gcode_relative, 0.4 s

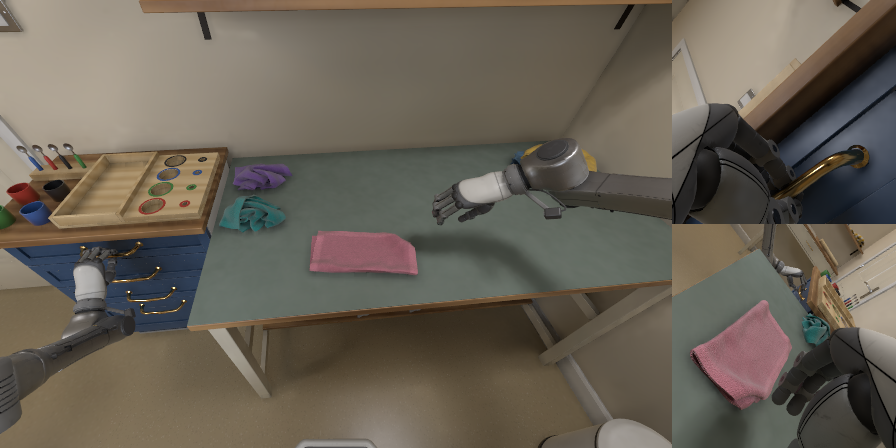R 627 -284 902, 29 15 -95, -7 99 13, 42, tips 14 21 134, 25 80 135, 7 80 135, -11 80 131. L 647 666 726, 92 23 -32, -32 -7 -95, 0, tips 18 -45 132, 24 -55 133, 6 -55 133, -11 -62 131. Base. Head 0 46. Camera 137 2 1392, 69 0 -72, 0 -100 0

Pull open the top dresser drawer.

T1 G91 G1 X0.5 Y0.2 Z-0.3
T2 G91 G1 X-10.1 Y-0.6 Z2.1 A-0.3 B-0.3 C0.3 S0.0
T2 M100 (thumb) 0.9 -1.8 -0.6
T2 M100 (index) 0.5 -0.3 0.6
T2 M100 (middle) 0.3 2.1 -0.6
M100 (base) 0.3 0.1 0.0
